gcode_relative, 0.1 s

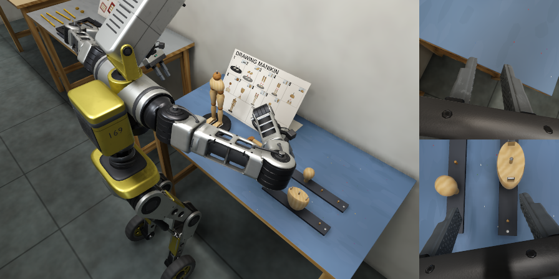R 381 -409 163, 13 -54 -83, -96 -26 2, 74. L 383 352 155, 16 -56 -82, -97 -26 -1, 31. Base. Camera -257 -738 979, 45 53 -72, 75 -66 -1

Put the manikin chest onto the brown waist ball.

T1 G91 G1 X-6.5 Y-13.5 Z-8.2 A-1.2 B-0.6 C-3.3 S74.2
